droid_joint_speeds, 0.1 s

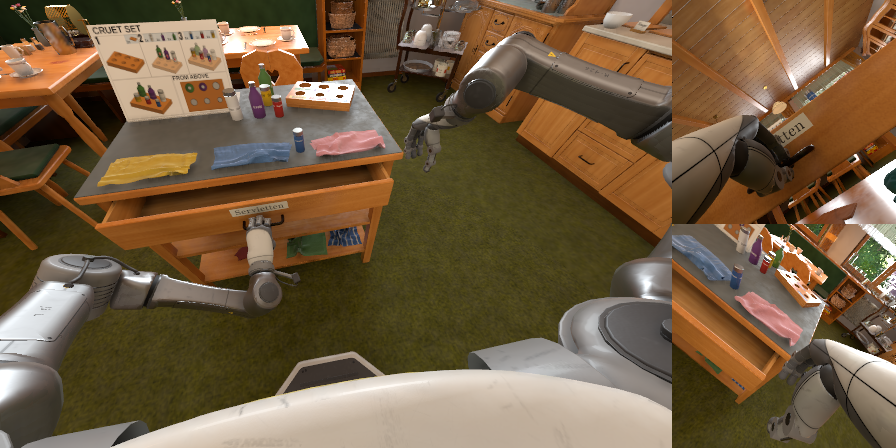R joints 58 80 -45 106 -103 72 -146, 588 -313 888, -11 -1 -99, 99 13 -11, 55, tips 13 15 134, 25 87 135, 7 87 135, -11 87 132. L joints 51 40 -108 103 -48 -101 126, 590 128 691, 86 5 -51, -50 -3 -86, 0, tips 18 -48 132, 24 -61 135, 6 -59 135, -11 -64 131. Torso joints 561. Base. Camera 131 -14 1253, 61 -10 -79, -17 -99 0

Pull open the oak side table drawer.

[0.00, 0.00, 0.00, 0.00, 0.00, 0.00, 0.00, 0.46, 0.000, 0.000, 0.000, 0.000, 0.000, 0.000, 0.000, 0.000, 0.000, 0.000, 0.000, 0.000, -0.32, 0.03, 0.21, 0.17, -0.31, -0.01, -0.28, 1.00, 0.000, 0.000, 0.000, 0.000, 0.000, 0.000, 0.000, 0.000, 0.000, 0.000, 0.000, 0.000, -0.002, 0.000, 0.000, 0.00]
